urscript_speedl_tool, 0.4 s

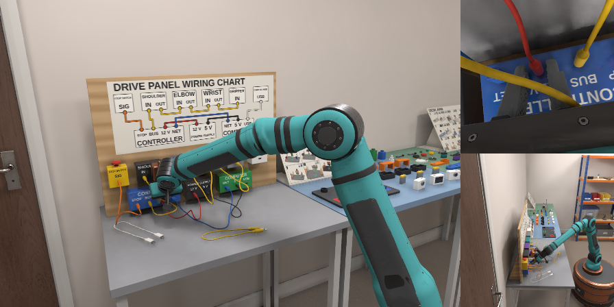R -282 457 1127, -32 69 65, -90 -1 -43, 22. Camera 517, -1 24 97, 100 4 0

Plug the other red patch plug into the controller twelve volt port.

speedl(in_tool([0.006, -0.018, -0.204, -0.02, 0.01, -0.02]), a=5)
rq_move(205)
